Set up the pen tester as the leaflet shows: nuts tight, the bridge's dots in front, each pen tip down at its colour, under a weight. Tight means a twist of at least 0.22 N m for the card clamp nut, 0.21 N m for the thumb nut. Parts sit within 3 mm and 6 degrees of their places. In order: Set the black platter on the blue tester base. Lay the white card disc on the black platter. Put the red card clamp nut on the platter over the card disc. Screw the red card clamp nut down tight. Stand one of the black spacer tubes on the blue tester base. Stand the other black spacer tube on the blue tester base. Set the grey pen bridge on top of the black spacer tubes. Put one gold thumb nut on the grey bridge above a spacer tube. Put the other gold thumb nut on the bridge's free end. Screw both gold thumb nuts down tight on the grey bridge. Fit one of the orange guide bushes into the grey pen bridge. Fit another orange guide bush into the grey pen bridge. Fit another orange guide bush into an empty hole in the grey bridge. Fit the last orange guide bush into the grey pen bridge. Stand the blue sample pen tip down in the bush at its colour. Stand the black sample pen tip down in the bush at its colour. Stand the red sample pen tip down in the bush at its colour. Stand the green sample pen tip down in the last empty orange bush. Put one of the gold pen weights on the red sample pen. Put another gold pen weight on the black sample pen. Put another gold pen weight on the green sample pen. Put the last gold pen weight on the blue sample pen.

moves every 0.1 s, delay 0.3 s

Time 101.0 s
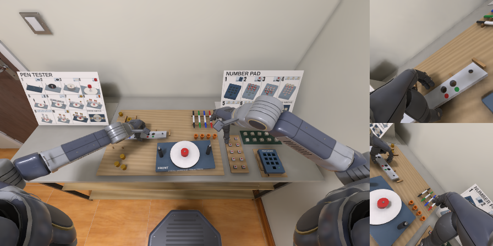C552 R534614331500600500466500594096t515488623i521606624m504606625r487607622l472604602e612587276 L441659354505600507500507400054t515488624i524419626m506418626r490460566l478461559e384587271 E500552

hold
Lt500496500i500504500m500504500
Lt500495500i500505500m500505500
Lt500495500i500505500m500505500
Lt500496500i500506500m500505500
Lt500496500i500506500m500505500
Lt500496500i500506500m500505500
Lt500496500i500502500m501505500
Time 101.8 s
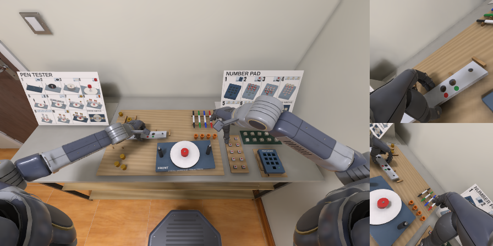C552 R534614331500600500466500594096t515488623i521606624m504606625r487607622l472604602e612587276 L441659355505600507500507400045t515483624i524423626m506423626r490460566l478461559e384587271 E500552

Lt499500500i500502500m500501500
Lt501488498i499508498m500505498r500500499l500500499
Lt502476494i499513497m499511496r500500497l501500497
Lt503468489i498517495m500515494
L500497499t503469490m500514495r500500497l501499497
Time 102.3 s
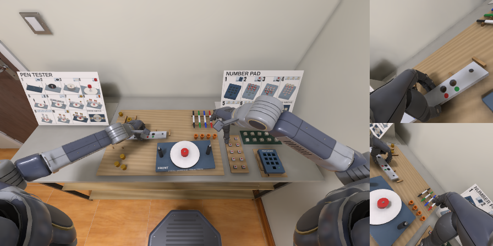C552 R534614331500600500466500594096t515488623i521606624m504606625r487607622l472604602e612587276 L441659355505600507500507400038t515481625i524429626m506428626r490460566l478461559e384587271 E500552

L500494499t503468490i498518495m500515495r500500497
L500490499r500500497l500500498e498492503
L502486498r500500497l500500498e498490504
L509482495e499492505
L517479491r500499497l500499498e501495506
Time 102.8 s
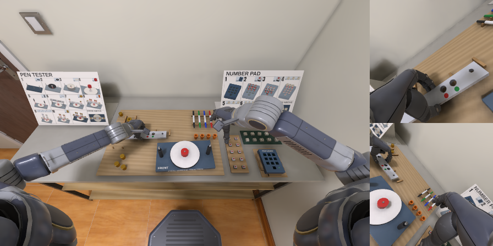C552 R534614331500600500466500594096t515488623i521606624m504606625r487607622l472604602e612587276 L441658354505600507500507400034t515479624i524430626m507429625r490460561l479460555e384587271 E500552

L528477486499499501500e505499511
L538476481e511502518
L544477477499499501500r499499499l500499499e515502524
L545476477498498501500e520503529
L545476477498498502500e526503534
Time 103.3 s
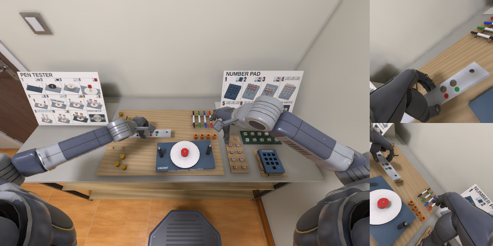C552 R534614331500600500466500594096t515488623i521606624m504606625r487607622l472604602e612587276 L450648350504600506501506400034t515479624i524430626m507430625r491459557l479459552e384584274 E500552

L546476477498498502500r500499499l500500499e531501537
L545476477498499501500e536500536
L545477477497499501500e541501535
L543484477498499502500e544500533
L541492479499499501500e544502527
